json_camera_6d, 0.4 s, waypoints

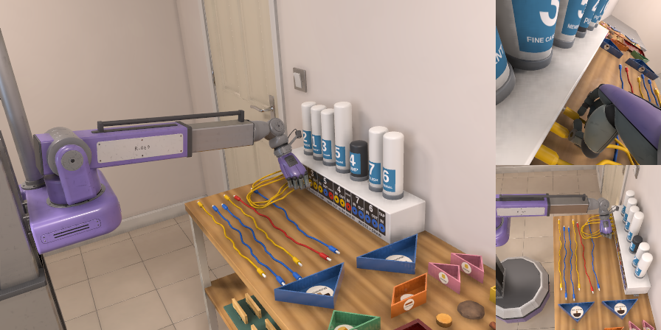R 188 80 1692, 20 80 56, 43 45 -79, 0, tips 18 37 104, 19 60 104, 6 36 87, -9 31 78, -19 32 70. Base. Camera 767, -11 -92 -38
{"arm": {"position": [0.188, 0.080, 1.692], "rotation": [0.880, -0.401, 0.253, 0.429, 0.446, -0.786], "gripper": 0.000, "thumb": [0.018, 0.037, 0.104], "index": [0.019, 0.060, 0.104], "middle": [0.006, 0.036, 0.087], "ring": [-0.009, 0.031, 0.078], "little": [-0.019, 0.032, 0.070]}, "base": [0.000, 0.000, 0.000]}

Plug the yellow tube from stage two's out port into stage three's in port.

{"arm": {"position": [0.193, 0.079, 1.694], "rotation": [0.886, -0.396, 0.242, 0.417, 0.448, -0.791], "gripper": 0.000, "thumb": [0.019, 0.051, 0.095], "index": [0.022, 0.043, 0.094], "middle": [0.006, 0.034, 0.081], "ring": [-0.009, 0.030, 0.073], "little": [-0.016, 0.032, 0.065]}, "base": [0.000, 0.000, 0.000]}
